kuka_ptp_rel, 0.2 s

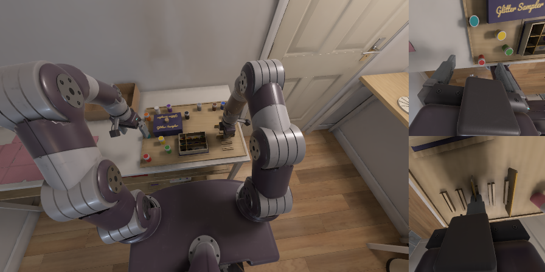R joints 0 31 27 102 0 19 -89, 421 -186 34, 1 0 -100, 100 -1 1, 1. L joints 10 14 15 110 0 41 -27, 407 249 179, 1 1 -100, -30 -95 -1, 94. Torso joints 705. Base. Camera 9 -9 746, 51 -7 -86, -13 -99 0

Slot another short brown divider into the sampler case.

R: PTP_REL {A1 -0.09, A2 -0.94, A3 -0.34, A4 0.47, A5 -0.01, A6 0.84, A7 0.35}
R: GRIP(0.0)
L: PTP_REL {A1 0.01, A2 -0.07, A3 0.01, A4 0.08, A5 0.01, A6 -0.04, A7 -0.02}
